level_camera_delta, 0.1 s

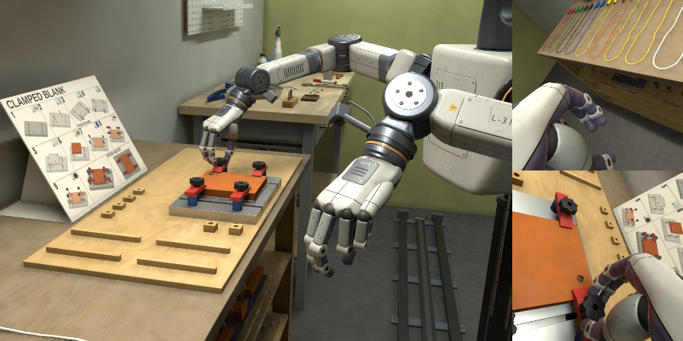R -82 408 1461, -3 100 -2, -78 -3 -62, 25, tips 15 28 124, 24 68 125, 6 67 125, -10 43 55, -22 42 51. L 112 328 703, -4 100 -1, 73 4 68, 32, tips 15 -23 124, 23 -70 126, 6 -70 125, -10 -40 66, -22 -39 59. Base. Camera 494, 1 29 96, 100 -3 0

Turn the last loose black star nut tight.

R501500499500537500485t505533487i498481494m499485494r500500500l501500500 L500500500500500500499t500500500m500500500r500500500l500500499 B500500500
